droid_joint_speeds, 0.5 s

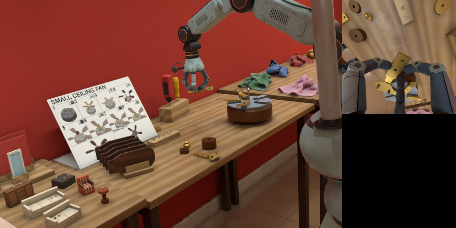R joints 7 53 60 0 64 48, 640 -76 188, -3 -1 -100, 57 -82 -1, 24, tips 0 -25 132, 13 12 130, -13 12 130. Torso joints 314. Base. Camera -505 1228 617, 68 -67 -29, -72 -68 -11

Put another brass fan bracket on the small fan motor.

[0.41, 0.15, -0.32, 0.04, 0.16, -0.94, 0.93, 0.000, 0.000, 0.000, 0.000, 0.000, 0.000, 0.000, 0.000, 0.000, 0.000, 0.000, 0.000, 0.000]
